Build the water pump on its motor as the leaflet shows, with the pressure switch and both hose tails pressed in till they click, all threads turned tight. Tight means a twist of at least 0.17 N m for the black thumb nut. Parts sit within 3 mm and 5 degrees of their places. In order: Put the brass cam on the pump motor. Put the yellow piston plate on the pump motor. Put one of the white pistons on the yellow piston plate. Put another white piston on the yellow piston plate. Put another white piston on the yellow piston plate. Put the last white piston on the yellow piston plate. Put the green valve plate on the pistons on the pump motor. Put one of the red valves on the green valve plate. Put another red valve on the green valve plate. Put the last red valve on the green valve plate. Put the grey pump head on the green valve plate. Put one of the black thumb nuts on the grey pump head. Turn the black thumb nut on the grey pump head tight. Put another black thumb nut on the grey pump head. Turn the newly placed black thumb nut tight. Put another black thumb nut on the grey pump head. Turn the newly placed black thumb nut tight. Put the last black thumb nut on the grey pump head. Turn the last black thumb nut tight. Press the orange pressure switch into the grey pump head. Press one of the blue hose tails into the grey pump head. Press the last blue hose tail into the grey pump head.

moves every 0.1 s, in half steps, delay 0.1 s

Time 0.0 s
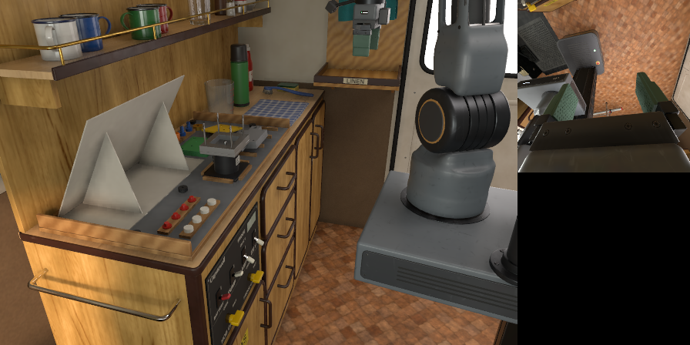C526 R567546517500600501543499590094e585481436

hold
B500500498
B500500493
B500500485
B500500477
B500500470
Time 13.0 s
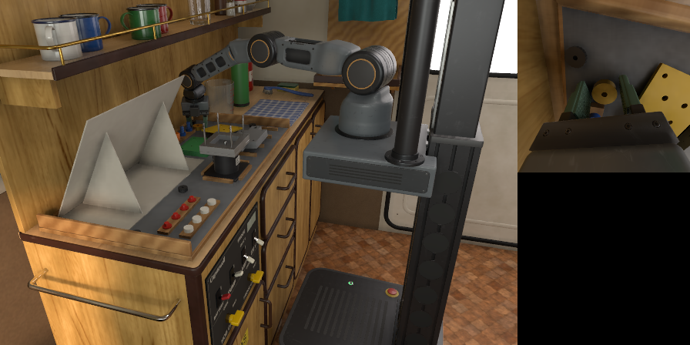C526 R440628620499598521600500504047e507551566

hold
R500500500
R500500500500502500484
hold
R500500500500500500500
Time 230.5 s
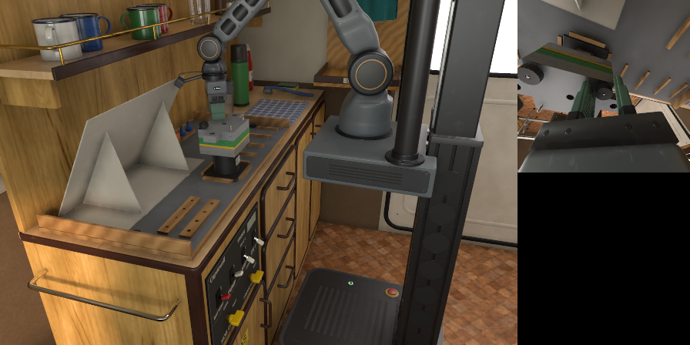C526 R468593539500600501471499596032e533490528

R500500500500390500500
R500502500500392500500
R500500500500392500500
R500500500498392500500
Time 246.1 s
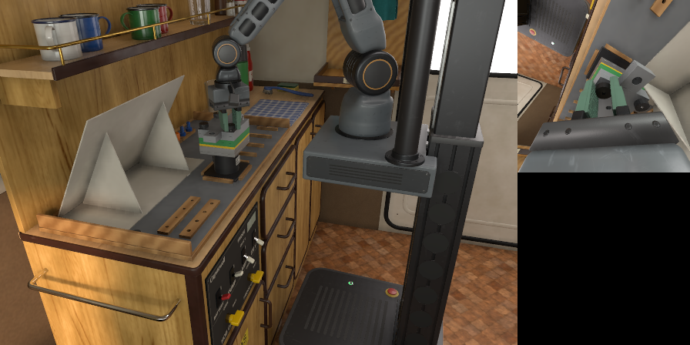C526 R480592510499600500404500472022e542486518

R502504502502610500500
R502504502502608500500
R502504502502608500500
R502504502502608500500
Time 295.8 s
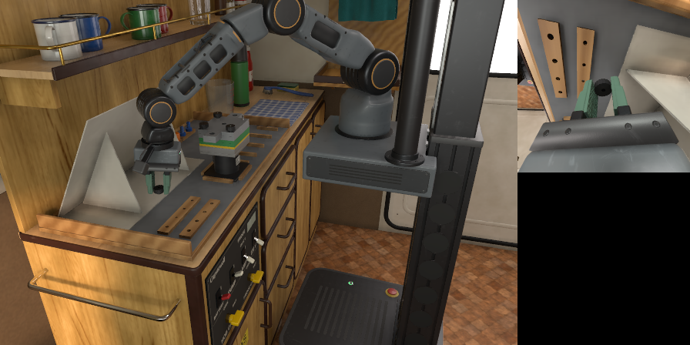C526 R442610463490600501401490489024e511518492

R542450584504454494500
R542450584504454496500
R542452584504454496500
R542452584504454494500
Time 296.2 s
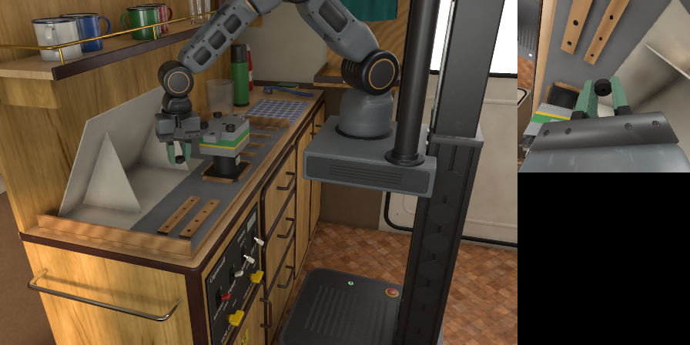C526 R451599481493600500410494457024e519503503

R544456584502456494500
R546460586502460496500
R550466586502464496500
R554474586502466496500
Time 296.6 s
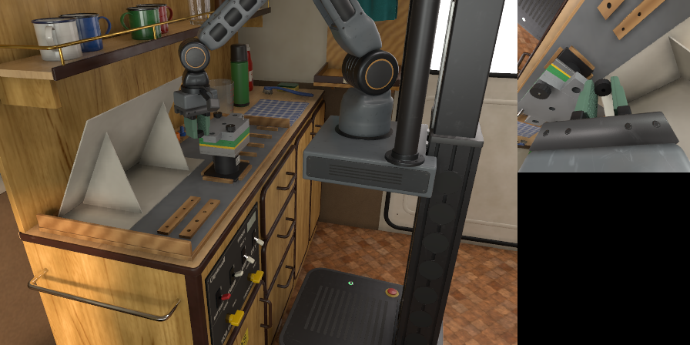C526 R461590499495600500428496431024e530493512

R558480587502470496500
R560486587502472496500
R560488587502474496500
R560490585500476496500
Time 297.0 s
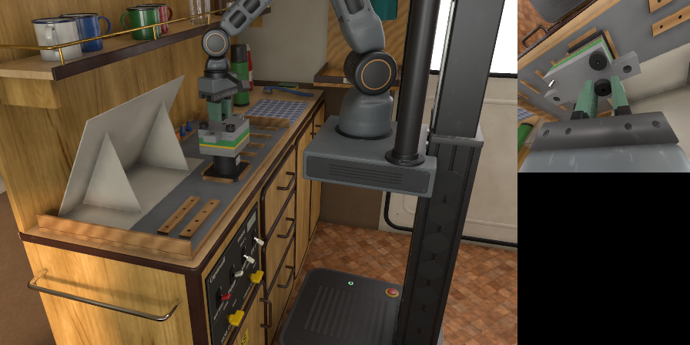C526 R474586517498600500445499417024e541486520

R556492578500480498500
R545494564500484498500
R528496541502488498500
R511498520
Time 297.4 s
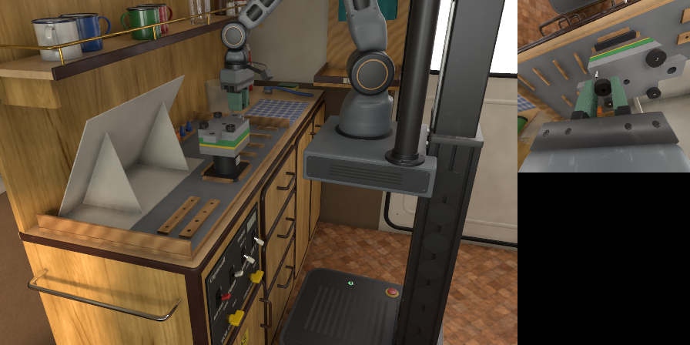C526 R485584532499600499457499410024e551483524

hold
R498500500
hold
hold
hold
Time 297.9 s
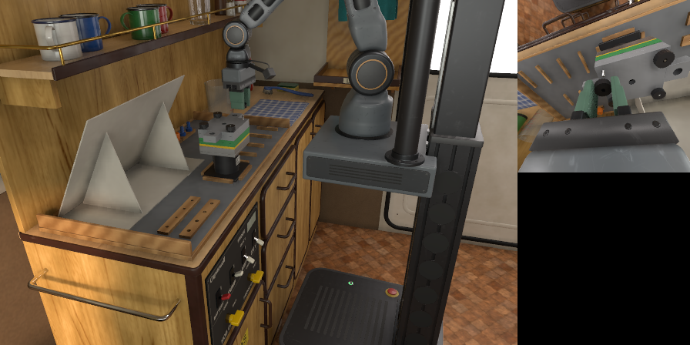C526 R486584533499600500458500409024e552482525

hold
R500512500
R500524500500500502500
R500524500
R498516500
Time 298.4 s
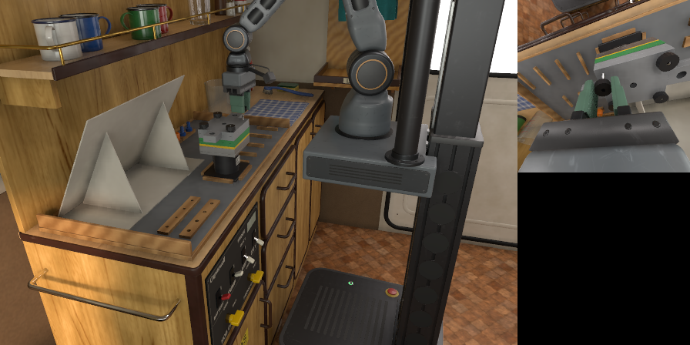C526 R486588533499600500458500409024e550483525

R500512500
R500512500
hold
hold
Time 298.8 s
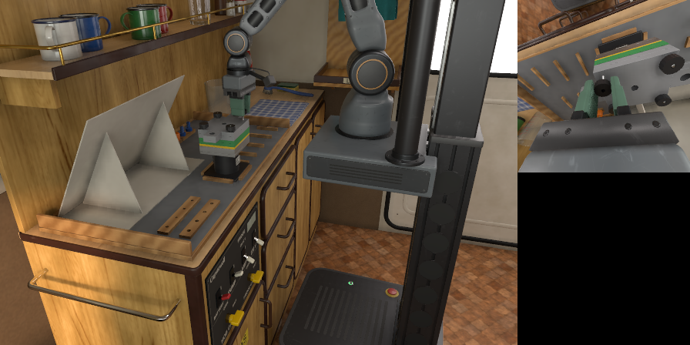C526 R486589534498600500458500409024e549483525

R498506500
R496504500
R496504498
R498504496
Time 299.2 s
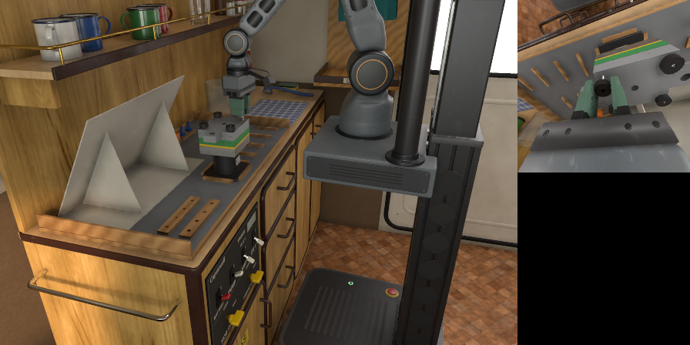C526 R485589534499600500458500409024e549483525

R500504496
R502504496
R504504498
R506504500
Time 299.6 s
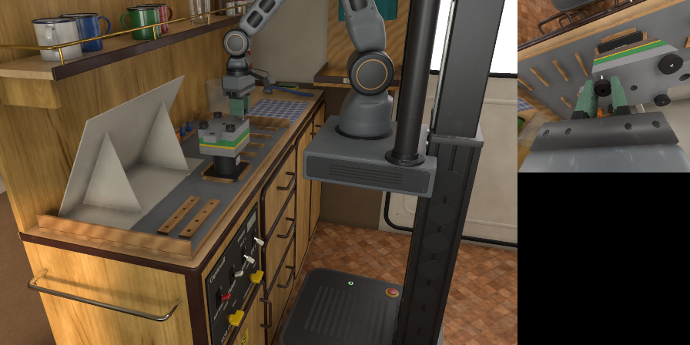C526 R485589533498600500458500409024e549483525

R506504504
R502502504
R498500504
hold
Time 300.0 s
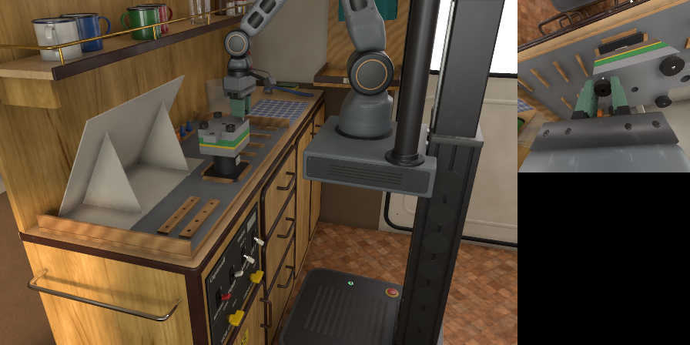C526 R486590533498600500458499409024e549483525

R496500502
hold
R498502500
hold
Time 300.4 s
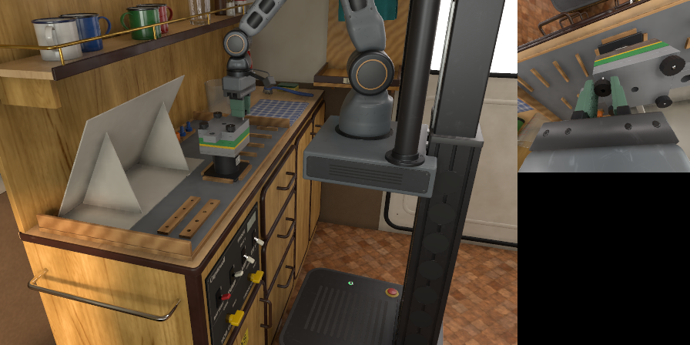C526 R486590533499600500458499409024e548483525

R500502500
hold
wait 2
R500508500
R500514500500508500500
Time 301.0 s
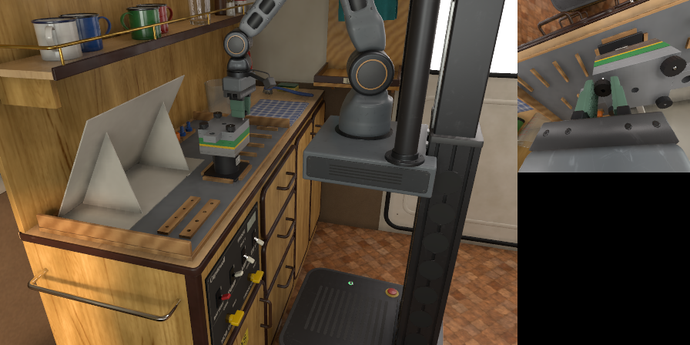C526 R486590533499600500458500409024e548483525

R500512502500546500500
R502504504500586500500
R504502506500608500500
R504502504500612500500
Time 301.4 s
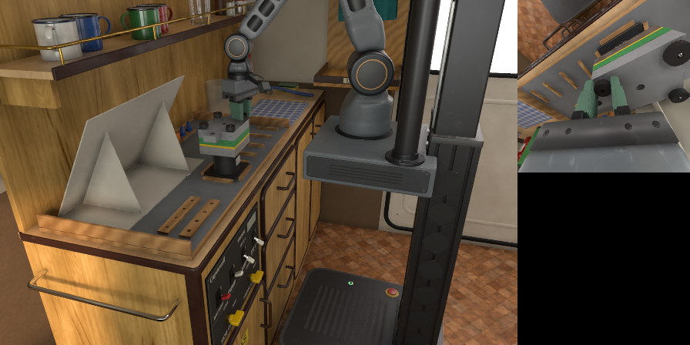C526 R486592534499600500431499427024e547484526

R504502504502612500500
R506502502502612500500
R506502502502612500500
R506502500500610498500
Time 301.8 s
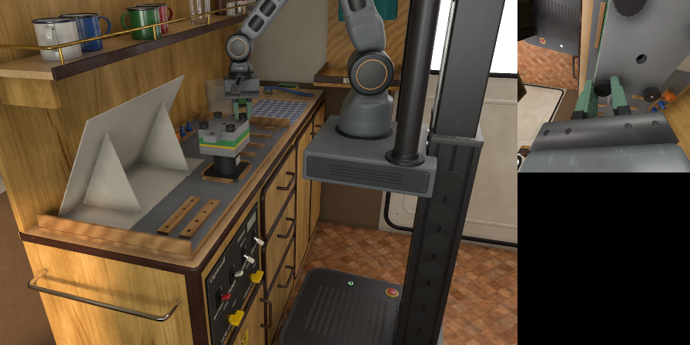C526 R487592534499600501400499502024e548484526

R506502498500610498500
R506502498502612498500
R504502496500612498500
R504502496500612500500
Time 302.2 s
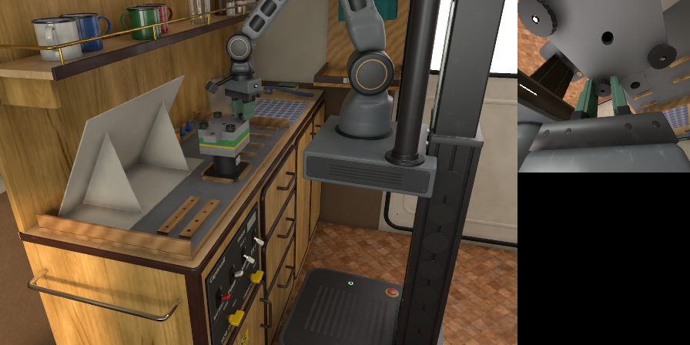C526 R488592534500600501433499574024e548484525

R502502494500612500500
R502502494500612498500
R500502494500612498500
R500502494502612500500
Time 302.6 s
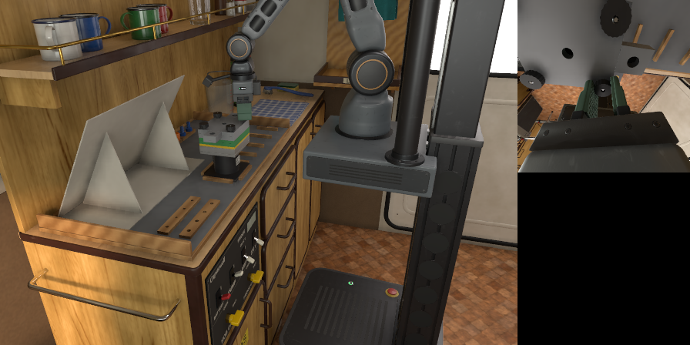C526 R488592533501600500510500600024e548484525

R498502494502612500500
R496502496500612498500
R496502496500612498500
R496502498500612500500
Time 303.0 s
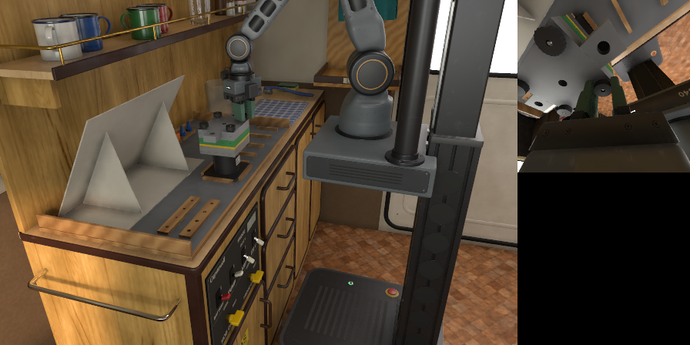C526 R488592531501600499580500560024e548484525

R494502498502612500500
R494502500502612498500
R494502500500610500500
R494502502500610500500
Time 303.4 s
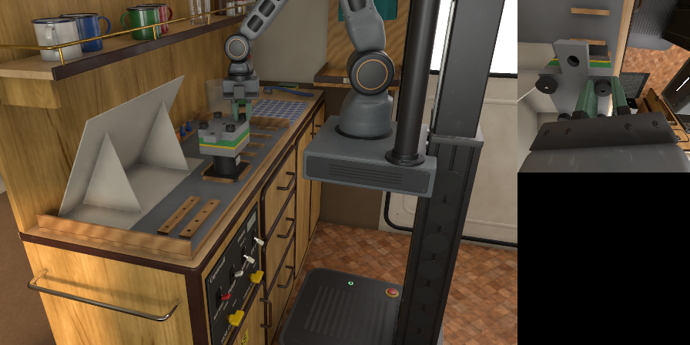C526 R487592531500600498598500482024e547484525

R494502504500612498500
R496502504500612500500
R496502504500612500500
R496502504500604498500
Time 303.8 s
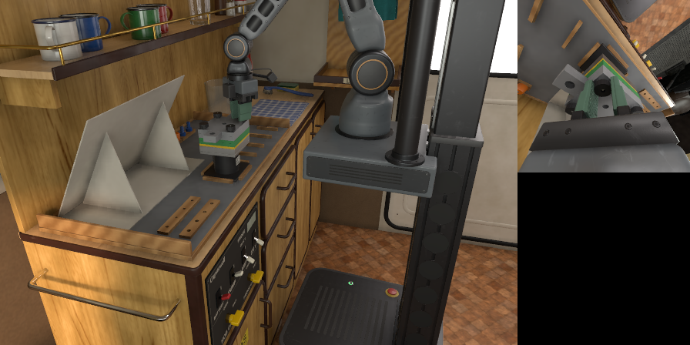C526 R486592532499600498554499416024e547484525

R498502504500566500500
R498502502500526500500
hold
hold
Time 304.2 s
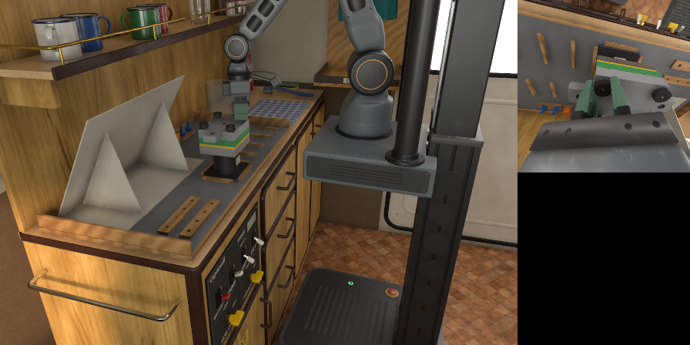C526 R486592533499600499506499400024e547484525

R498502500500498500510
R498502500500498500508
hold
hold
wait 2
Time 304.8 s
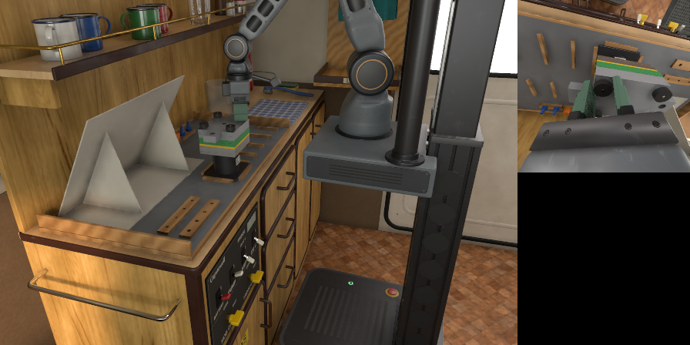C526 R485593533499600499506499400033e546484526

R502498500500492500500
R502498500500456500500
R502500500500416500500
R502500500500396500500
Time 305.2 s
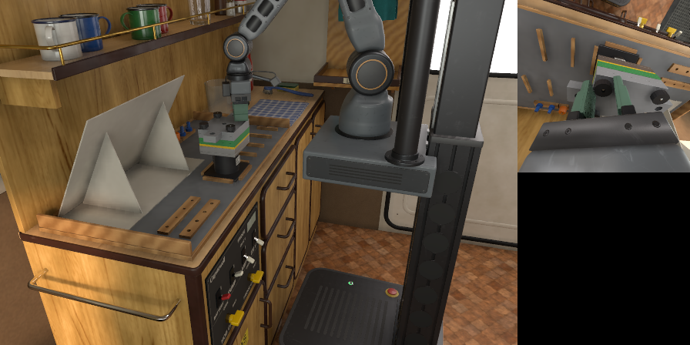C526 R486592533499600499519499402032e547484526

R502500500500392500500
R502500502500392500500
R502500502498392500500
R502500500498392500500
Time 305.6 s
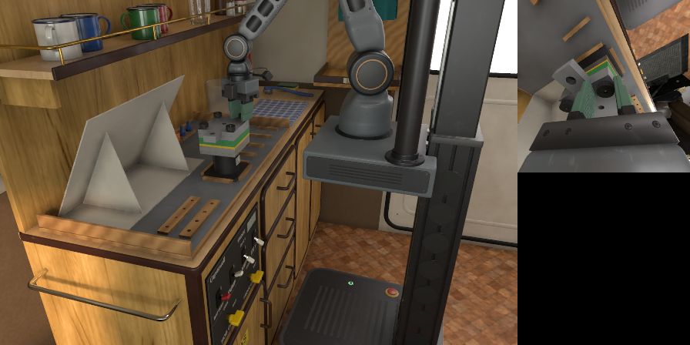C526 R486592533500600499583499444032e547484526

R502500500498392500500
R504500500500392500500
R504500502500392500500
R502500502500392500500
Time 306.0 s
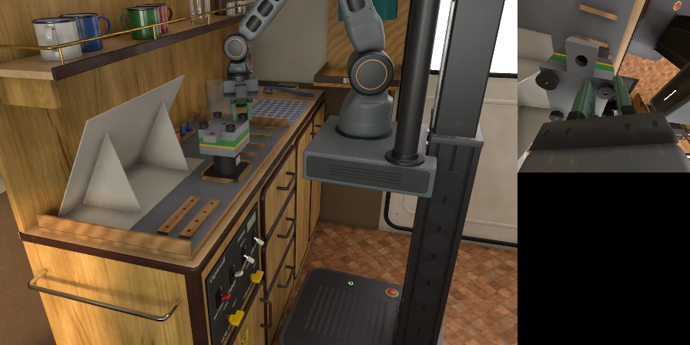C526 R487592533501600499598499520032e546484526

R502500500498394500500
R502500500498394500500
R502500500500392500500
R500500500500392500500
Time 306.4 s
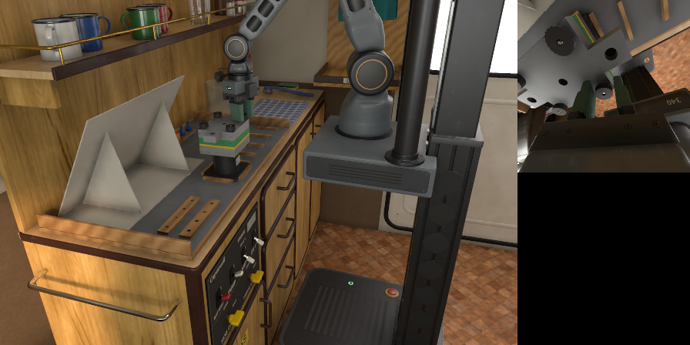C526 R487592533502600499554500584032e547484525

R498500500498392500500
R500500500498392500500
R500500500500392500500
R500500500500392500500
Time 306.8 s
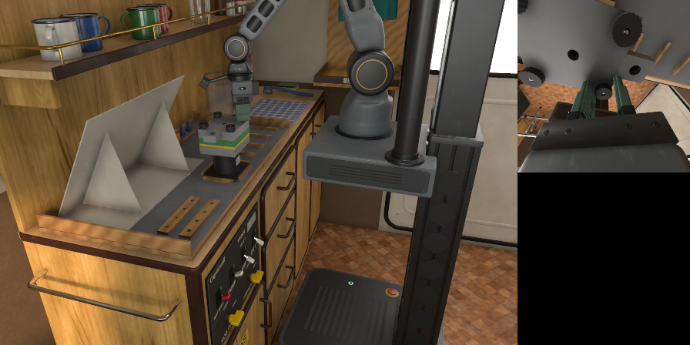C526 R487592533501600500477500597032e547484525

R500500500500394500500
R500500502498394500500
R500500500498392500500
R500500500500392502500
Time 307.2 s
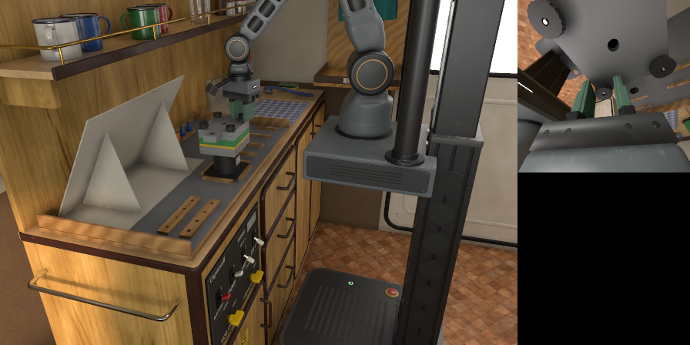C526 R487592533501600501415500552032e547484525

R500500500500392502500
R500500500500392500500
R500500502500400500500
R500500500500436500500
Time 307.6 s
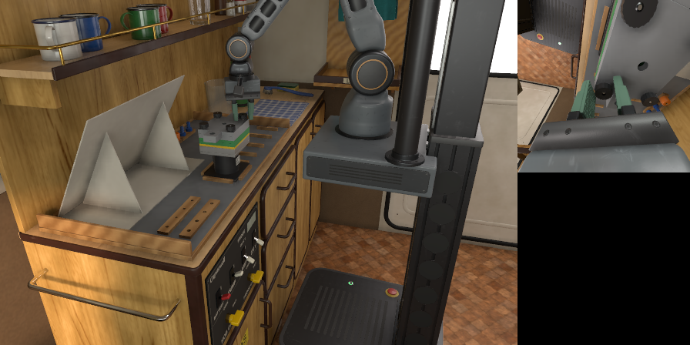C526 R487593533499600501403499475032e548484525

R500500500
hold
hold
R500500500500500500488
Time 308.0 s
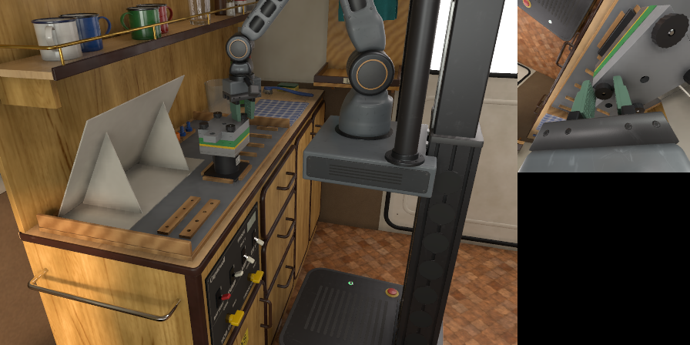C526 R487593533499600501414499449032e548484525

hold
hold
hold
hold
hold
